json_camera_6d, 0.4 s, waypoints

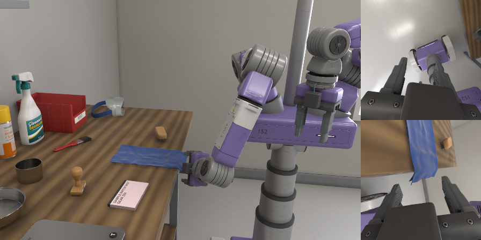R 23 154 1027, -32 8 94, 8 -99 11, 77. L 329 35 788, -3 94 34, -74 -25 63, 51. Camera 1404, 3 -94 -34
{"right": {"position": [0.023, 0.154, 1.027], "rotation": [-0.945, -0.113, -0.307, 0.082, -0.990, 0.113], "gripper": 0.077}, "left": {"position": [0.329, 0.035, 0.788], "rotation": [-0.676, 0.232, -0.699, -0.737, -0.245, 0.630], "gripper": 0.051}}

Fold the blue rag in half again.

{"right": {"position": [0.014, 0.161, 1.059], "rotation": [-0.945, -0.113, -0.307, 0.081, -0.990, 0.114], "gripper": 0.077}, "left": {"position": [0.329, 0.035, 0.788], "rotation": [-0.677, 0.234, -0.698, -0.736, -0.246, 0.631], "gripper": 0.051}}
